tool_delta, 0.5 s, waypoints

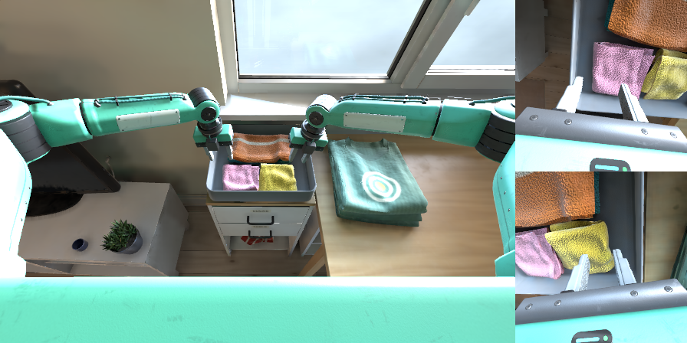R 141 598 482, -17 99 0, 99 17 0, 36. L -124 570 470, 8 100 1, 100 -8 0, 55. Base. Head 0 54. Camera 1460, 0 81 58, 100 0 0

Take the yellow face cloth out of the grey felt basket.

R501506575500500500497 L500500500500500500500 B500500500
